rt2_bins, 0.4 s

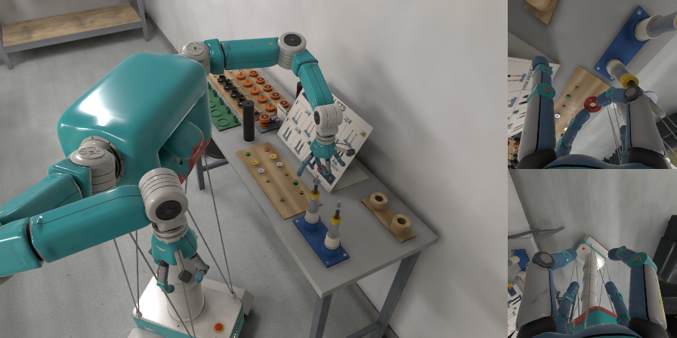R 308 -401 437, 0 0 -100, -100 8 0, 62, tips 0 -38 123, 38 0 123, 0 38 123, -38 0 123. L 485 223 215, 0 1 -100, 57 -82 0, 18, tips 0 17 112, 81 0 120, 0 -15 111, -76 0 122. Base. Camera 592 -782 1120, -24 70 -67, 95 31 -1

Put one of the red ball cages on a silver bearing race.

0 128 128 128 128 128 128 129 128 128 128 128 128 128 128 128 128 128 128 128 165 71 157 128 129 130 248 128 128 128 128 128 128 128 128 128 128 128 128 128 128 128
